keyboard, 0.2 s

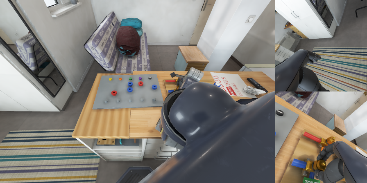R 310 563 548, -1 100 -1, 24 1 97, 23, tips 14 28 124, 24 65 125, 6 67 125, -10 40 59, -21 40 54. L -509 484 -36, 0 100 0, 71 0 -71, 96, tips 15 12 123, 21 -106 124, 4 -106 125, -13 -107 122, -28 -104 102. Base. Head -45 48. Camera 1549, 0 74 67, 100 0 0

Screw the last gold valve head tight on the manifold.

R> d1 e24 x15 thumb 1 -1 1 index 0 1 0 middle 1 1 0 little 0 0 -1
